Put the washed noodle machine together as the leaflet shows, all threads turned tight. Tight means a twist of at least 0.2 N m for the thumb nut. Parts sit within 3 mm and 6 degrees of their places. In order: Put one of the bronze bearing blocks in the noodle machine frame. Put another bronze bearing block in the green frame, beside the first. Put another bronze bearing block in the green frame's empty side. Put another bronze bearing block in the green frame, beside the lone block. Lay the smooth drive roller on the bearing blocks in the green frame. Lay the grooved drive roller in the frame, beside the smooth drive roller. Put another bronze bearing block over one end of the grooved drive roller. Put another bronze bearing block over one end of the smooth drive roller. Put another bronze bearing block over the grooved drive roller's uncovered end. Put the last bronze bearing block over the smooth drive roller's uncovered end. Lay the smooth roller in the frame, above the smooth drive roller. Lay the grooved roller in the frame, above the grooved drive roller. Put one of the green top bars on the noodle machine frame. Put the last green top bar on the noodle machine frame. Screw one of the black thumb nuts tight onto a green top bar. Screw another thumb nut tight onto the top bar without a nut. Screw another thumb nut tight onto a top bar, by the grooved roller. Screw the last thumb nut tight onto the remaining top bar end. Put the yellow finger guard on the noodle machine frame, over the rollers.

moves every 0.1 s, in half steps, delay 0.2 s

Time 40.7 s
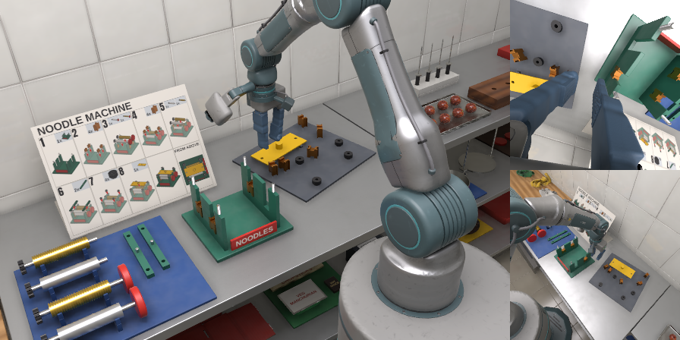C535 R495696554499600500426499432028e538578489

R578554584502464500500
R576560583502466500500
R570562578502468500500
R560558564504474499500
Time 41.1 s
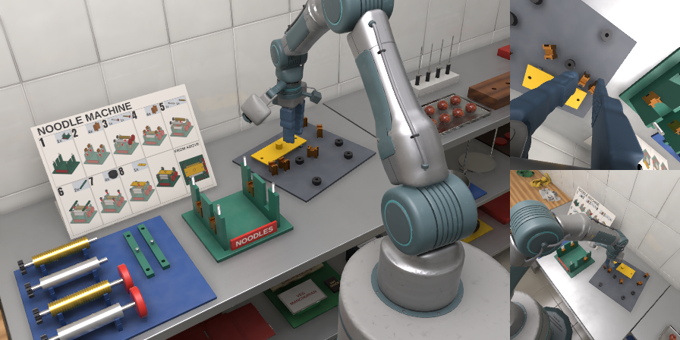C535 R514707576499600499450499413028e543587503

R546550548504482497500
R531538531502490498500
R518530519502496500500
R508516509
